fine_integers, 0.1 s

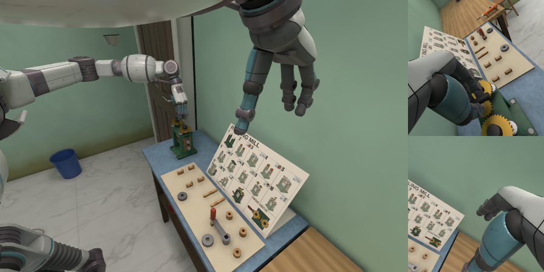R 579 -381 566, 0 0 -100, 100 0 0, 119, tips 21 -14 152, 30 130 154, 6 130 155. L 701 268 248, 0 3 -100, 5 100 3, 7, tips 21 -45 153, 34 -72 154, 9 -72 154. Camera 311 -566 721, 46 70 -56, 83 -55 -1
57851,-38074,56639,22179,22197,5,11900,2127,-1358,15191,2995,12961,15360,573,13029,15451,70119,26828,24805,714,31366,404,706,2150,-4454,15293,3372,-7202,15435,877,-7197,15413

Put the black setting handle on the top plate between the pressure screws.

57824,-38090,56642,22179,22197,6,11900,2124,-1353,15192,2996,12954,15362,572,13023,15453,70071,26836,24654,713,31365,404,0,2273,-6854,14394,3145,-5932,14971,810,-6061,14902
